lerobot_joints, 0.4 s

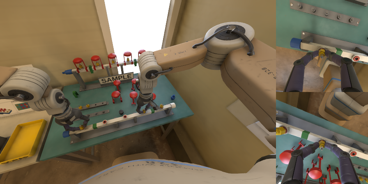R joints 102 4 -110 95 -70 9 64, 364 -87 108, 0 0 -100, -44 90 0, 12, tips 0 -15 145, 0 14 146. L joints 110 34 -124 124 -63 1 -72, 318 255 106, 0 0 -100, 39 -92 0, 12, tips 0 15 145, 0 -14 146. Torso joints 540. Base. Camera 97 -10 586, 65 -10 -75, -15 -99 0
{"right_j1.pos": 101.5, "right_j2.pos": 4.0, "right_j3.pos": -110.3, "right_j4.pos": 95.0, "right_j5.pos": -69.7, "right_j6.pos": 8.8, "right_j7.pos": 64.4, "right_grip.pos": 10, "right_thumb_x.pos": 0.0, "right_thumb_y.pos": -14.9, "right_thumb_z.pos": 145.2, "right_index_x.pos": 0.0, "right_index_y.pos": 13.7, "right_index_z.pos": 146.0, "left_j1.pos": 110.5, "left_j2.pos": 34.4, "left_j3.pos": -123.8, "left_j4.pos": 123.9, "left_j5.pos": -62.9, "left_j6.pos": 1.5, "left_j7.pos": -71.9, "left_grip.pos": 10, "left_thumb_x.pos": 0.0, "left_thumb_y.pos": 14.5, "left_thumb_z.pos": 145.3, "left_index_x.pos": 0.0, "left_index_y.pos": -14.3, "left_index_z.pos": 145.9, "t1.pos": 539.6, "forward.pos": 0.0, "left.pos": 0.0, "turn_left.pos": 0.0}

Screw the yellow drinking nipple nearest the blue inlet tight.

{"right_j1.pos": 100.7, "right_j2.pos": 4.3, "right_j3.pos": -109.3, "right_j4.pos": 94.7, "right_j5.pos": -70.9, "right_j6.pos": 8.2, "right_j7.pos": 119.4, "right_grip.pos": 0, "right_thumb_x.pos": 0.0, "right_thumb_y.pos": 3.7, "right_thumb_z.pos": 135.8, "right_index_x.pos": 0.0, "right_index_y.pos": -15.7, "right_index_z.pos": 130.7, "left_j1.pos": 112.6, "left_j2.pos": 33.6, "left_j3.pos": -127.0, "left_j4.pos": 124.7, "left_j5.pos": -60.0, "left_j6.pos": 1.3, "left_j7.pos": -127.0, "left_grip.pos": 0, "left_thumb_x.pos": 0.0, "left_thumb_y.pos": -5.3, "left_thumb_z.pos": 135.9, "left_index_x.pos": 0.0, "left_index_y.pos": 14.5, "left_index_z.pos": 130.5, "t1.pos": 539.9, "forward.pos": 0.0, "left.pos": 0.0, "turn_left.pos": 0.0}
